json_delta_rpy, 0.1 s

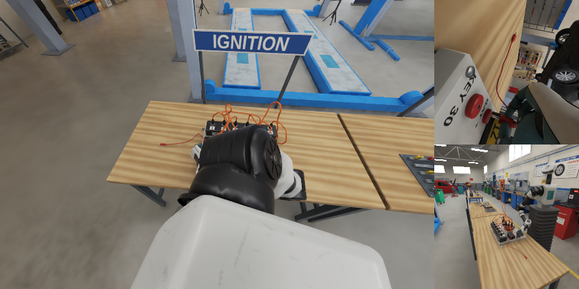R 206 -466 64, -12 -87 -49, 99 -14 1, 2, tips 19 33 107, 19 55 108, 6 45 63, -10 43 56, -22 42 51. Base. Head -73 55. Camera 10 -73 736, 17 -54 -82, -95 -30 0

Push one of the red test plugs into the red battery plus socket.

{"arm": {"grip": 0.00}}
